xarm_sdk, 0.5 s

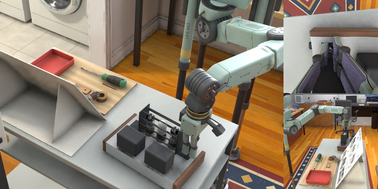R 765 131 79, 1 0 -100, 98 -18 0, 8. Base. Camera 1631 356 1037, -69 -32 -65, -45 89 4
arm.set_servo_cartesian([764.8, 131.1, 79.3, 179.7, -0.1, 79.9])
arm.set_gripper_position(57)
base.move(0.0, 0.0, 0.0)

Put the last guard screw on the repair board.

arm.set_servo_cartesian([710.5, 134.5, 129.9, 179.9, 0.2, 76.0])
arm.set_gripper_position(44)
base.move(0.0, 0.2, 0.0)
